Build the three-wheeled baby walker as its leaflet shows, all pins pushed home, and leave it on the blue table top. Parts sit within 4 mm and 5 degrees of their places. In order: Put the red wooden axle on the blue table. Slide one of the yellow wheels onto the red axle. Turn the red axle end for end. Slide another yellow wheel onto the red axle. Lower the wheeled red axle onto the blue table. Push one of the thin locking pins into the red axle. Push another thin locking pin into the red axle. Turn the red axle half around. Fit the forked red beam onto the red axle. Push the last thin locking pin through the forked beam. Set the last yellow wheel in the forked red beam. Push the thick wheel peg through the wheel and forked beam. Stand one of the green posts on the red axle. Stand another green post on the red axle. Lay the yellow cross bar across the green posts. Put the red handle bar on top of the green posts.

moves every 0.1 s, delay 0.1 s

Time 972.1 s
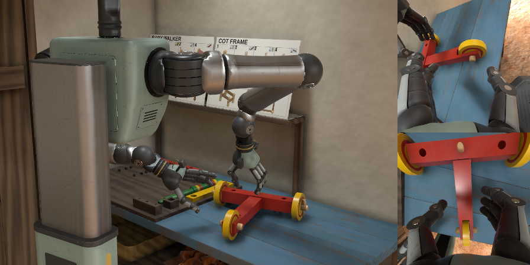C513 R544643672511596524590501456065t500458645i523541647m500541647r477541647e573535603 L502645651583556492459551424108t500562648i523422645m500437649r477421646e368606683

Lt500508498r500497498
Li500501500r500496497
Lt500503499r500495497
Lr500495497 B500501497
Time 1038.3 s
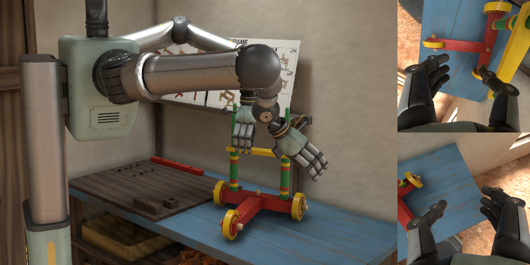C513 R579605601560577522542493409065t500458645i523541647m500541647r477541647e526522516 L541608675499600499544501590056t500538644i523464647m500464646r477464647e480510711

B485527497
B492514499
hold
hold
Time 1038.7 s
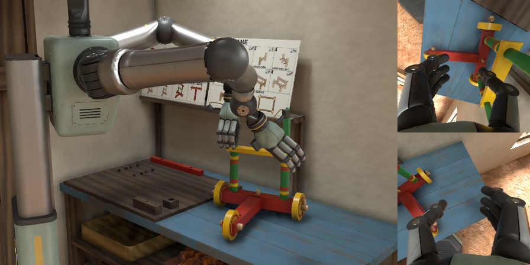C513 R567603610561576521541491409065t500458645i523541647m500541647r477541647e515522524 L530607684501600498544502590056t500538644i523464647m500464646r477464647e471510719

hold
hold
hold
hold
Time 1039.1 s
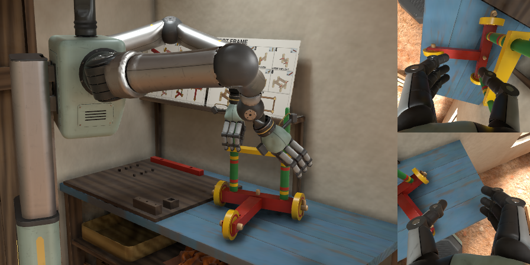C513 R570605607561577521541492409065t500458645i523541647m500541647r477541647e515523523 L533607681499600499544501590056t500538644i523464647m500464646r477464647e472511718

hold
hold
hold
L491500502t500499500i500502500m500501500r500502500
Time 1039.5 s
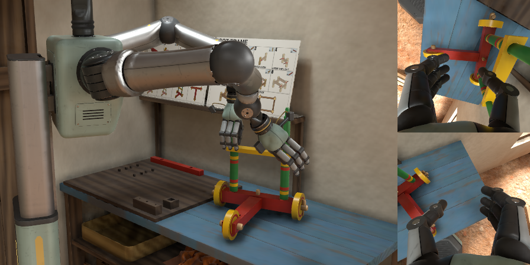C513 R569604608561577521541492409065t500458645i523541647m500541647r477541647e515523523 L532607682500600499544501590056t500538644i523464647m500464646r477464647e472511719

L479501507501501499500t500495500i500505500m500505500r500505500
L465503514502503498500i500505500r500505500
L456505519502504498500i500504500m500505500r500504500
L454507524502503498500m500501500
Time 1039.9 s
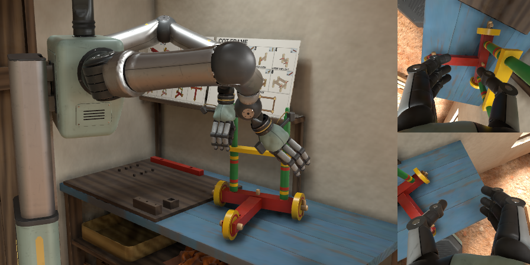C513 R569604608561577521541492409065t500458645i523541647m500541647r477541647e515522523 L522609686502600501547498588048t500534645i523468647m500468646r477468647e467510725

L458509527502503499500t500491499i500505499m500504500r500505499
L462512532502503499500t500498500i500501500m500501500r500501500e471501528
L466513536502503499500t500496500i500503500m500503500r500503500e469502527
L467514539502503499500t500502501i500498500m500499500r500499500
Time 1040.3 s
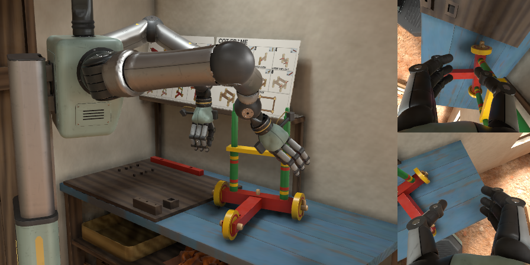C513 R569604608561577521541492409065t500458645i523541647m500541647r477541647e515523523 L505613699505600504551494586041t500530644i523471646m500471646r477471646e455510740

L469515541502503499500i500499500
L470515542502503499500m500499500
L471515542
L473516542502502499500e460520522
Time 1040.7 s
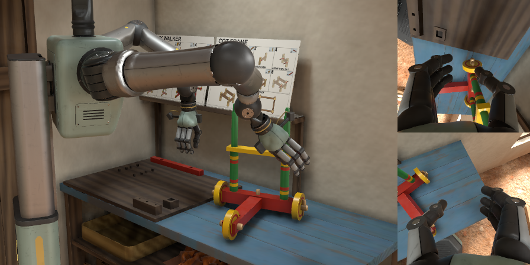C513 R569604608561577521541492409065t500458645i523541647m500541647r477541647e515523523 L492620718507600506555491583043t500531645i523471647m500470646r477470646e438514752

L474516543502503499500e459522519
L476516543502503499500e460522515
L478516544502502499500e460521512
L480517544502502499500e465520508
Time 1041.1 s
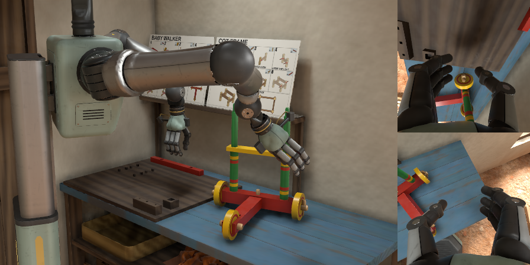C513 R569604608561577521541492409065t500458645i523541647m500541647r477541647e515523523 L482628737508599508558488581043t500531645i523471647m500470646r477470646e419523761

L481518545502503499500e465519506
L482517545502503499500e471515503
L483517546502502499500
L484517546503502498500
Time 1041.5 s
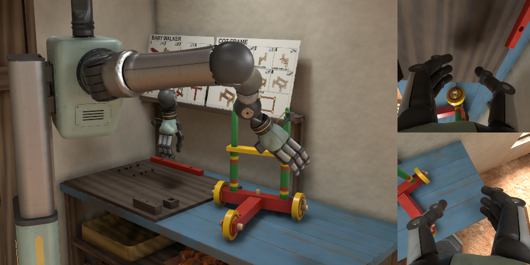C513 R569604608561577521541492409065t500458645i523541647m500541647r477541647e515523523 L474636758510599511561486578043t500531645i523471647m500470646r477470646e404531764

L484517546503502498500
L486518547502502499500
L488518546502502499500
L491517546503503499500
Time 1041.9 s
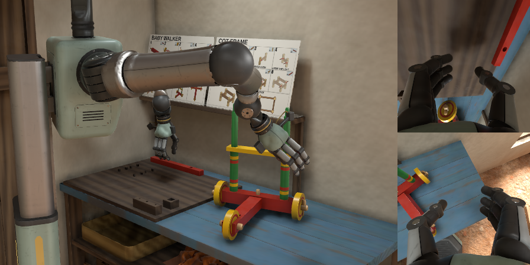C513 R569604608561577521541492409065t500458645i523541647m500541647r477541647e515523523 L468644779512598513563482576043t500531645i523471647m500470646r477470646e396535765

L494517547503503498500
R499499499 L497517547502502498500
L498518548502502499500
L502517547503503499500
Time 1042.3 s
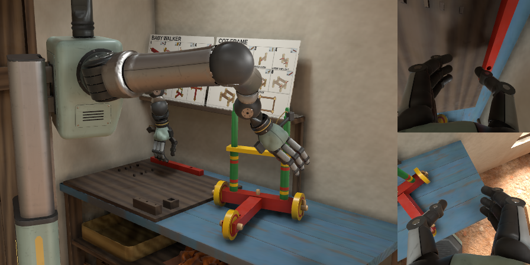C513 R569604608561577521541492409065t500458645i523541647m500541647r477541647e515523523 L466653801514598515565479573043t500531645i523471647m500470646r477470646e398538765

L504517545503502499500
L508516539502502499500
L512513530502501499500
L512509520
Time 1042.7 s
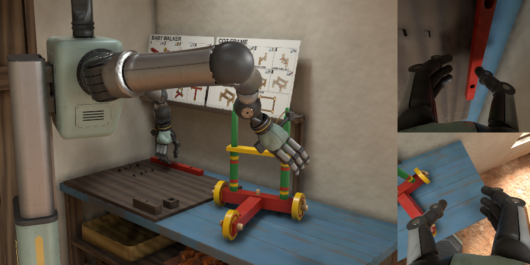C513 R569604609561577521541492409065t500458645i523541647m500541647r477541647e515523523 L469661820516597517568477570043t500531645i523471647m500470646r477470646e412545763

L510506511
L505502504
L501499500
hold
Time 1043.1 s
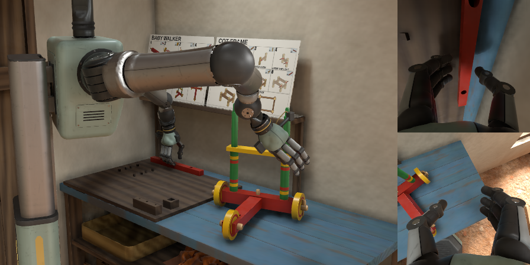C513 R569604608561577521541492409065t500458645i523541647m500541647r477541647e515523523 L473663825516597518567476570043t500531645i523471647m500470646r477470646e422551760

hold
hold
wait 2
L499498498
hold
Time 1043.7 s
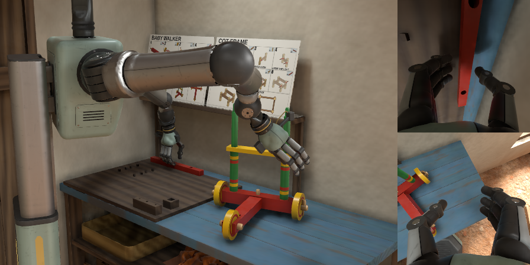C513 R569604608561577521541492409065t500458645i523541647m500541647r477541647e515523523 L473663825516597518567476570043t500531645i523471647m500470646r477470646e422551760

hold
hold
L498503502500500499500
L497509504501501499500
L500511505501501499500
